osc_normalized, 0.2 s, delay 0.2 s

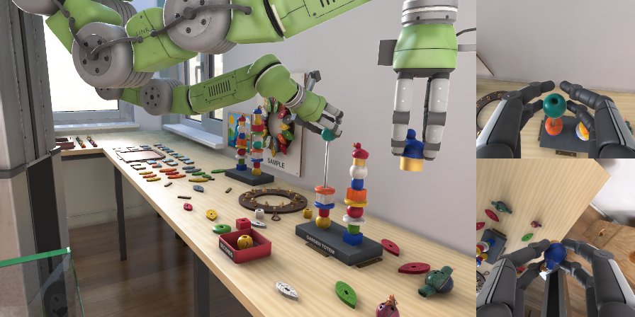R 602 -451 1108, 0 0 -100, -51 -86 0, 17, tips 19 -15 144, 18 18 145, -18 12 144, -18 -17 145. L 667 18 1072, 76 41 -50, 48 -88 0, 6, tips 18 13 144, 18 -9 143, -18 -26 147, -18 24 147. Base. Camera 325 -881 1191, 10 97 -22, 99 -11 1

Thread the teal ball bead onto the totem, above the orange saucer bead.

[0.000, 0.000, 0.000, 0.000, 0.000, 0.000, 0.98, 0.000, 0.000, 0.000, 0.000, 0.000, 0.000, 0.000, 0.000, 0.000, 0.000, 0.000, 0.000, 0.000, -0.001, -0.052, 0.000, 0.000, 0.000, 0.90, 0.000, 0.000, 0.000, 0.000, 0.000, 0.000, 0.000, 0.000, 0.000, 0.000, 0.000, 0.000, 0.000, 0.000, 0.000]
